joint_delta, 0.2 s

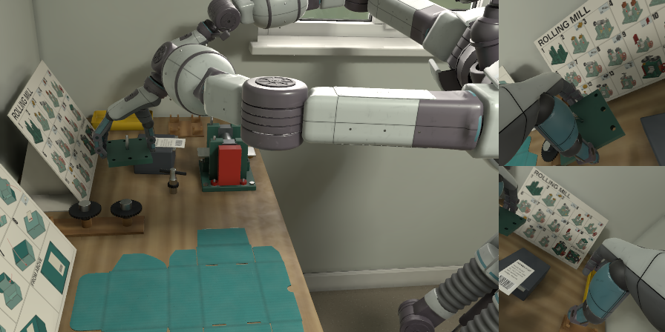R joints 134 58 -118 88 88 -36 19, 877 -379 204, 13 4 -99, 96 26 13, 48, tips 21 11 153, 21 104 154, 8 54 93. L joints 114 11 -95 69 54 -82 87, 924 -48 139, 0 1 -100, -90 -43 -1, 102, tips 21 1 154, 33 -121 155, 9 -121 155. Torso joints 464. Base. Camera 503 1159 758, 8 -88 -47, -99 -11 5

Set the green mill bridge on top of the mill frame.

R502502500504497499502499t500500500m500500500 L504502501505502497501485t501466500i499517502m500517500 B500500500
